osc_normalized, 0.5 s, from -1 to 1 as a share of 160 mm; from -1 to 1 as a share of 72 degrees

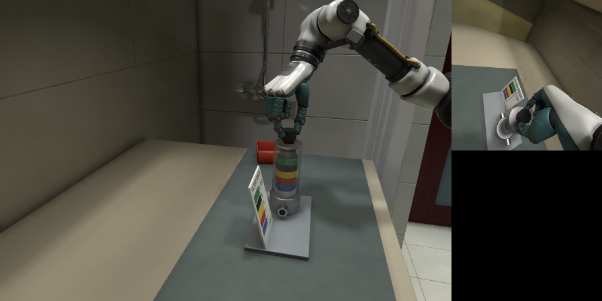R 577 -294 201, -6 10 -99, 87 50 -1, 13, tips 15 27 124, 16 67 125, 7 44 71, -10 40 64, -21 40 57. Base. Camera 718 346 410, -2 -93 -37, -100 2 -1

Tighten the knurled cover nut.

[0.000, 0.005, -0.002, 0.005, -0.001, -0.805, 1.00, 0.000, 0.000, 0.000, 0.000, 0.000, 0.000, 0.001, 0.001, -0.031, 0.001, 0.000, -0.025, 0.002, 0.005, -0.019, 0.000, 0.000, 0.000]
